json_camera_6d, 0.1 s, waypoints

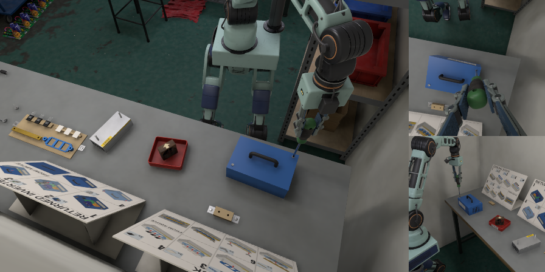R 274 -20 740, 6 54 84, 100 -9 -2, 30. Base. Camera 875, -5 -53 -84
{"arm": {"position": [0.274, -0.020, 0.740], "rotation": [-0.067, -0.837, 0.543, 0.996, -0.091, -0.017], "gripper": 0.030}, "base": [0.000, 0.000, 0.000]}

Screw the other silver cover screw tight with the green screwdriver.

{"arm": {"position": [0.272, -0.020, 0.744], "rotation": [0.619, -0.682, 0.390, 0.783, 0.498, -0.373], "gripper": 0.000}, "base": [0.000, 0.000, 0.000]}
